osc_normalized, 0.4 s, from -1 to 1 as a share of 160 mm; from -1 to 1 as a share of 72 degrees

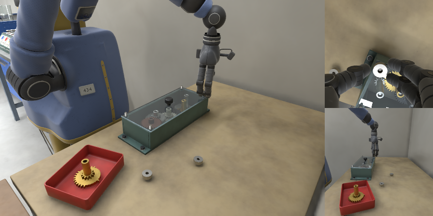R 594 210 926, 0 -1 -100, 34 -94 1, 29, tips 0 -27 176, 15 25 178, -15 25 178. Base. Camera 1000 -501 1283, -58 65 -48, 74 67 0

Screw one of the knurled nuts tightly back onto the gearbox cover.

[-0.008, -0.009, -0.004, 0.002, 0.005, 0.628, 0.61, 0.000, 0.000, 0.000, 0.000, 0.000, 0.000, 0.000, 0.000, 0.000, 0.000, 0.000, 0.000]
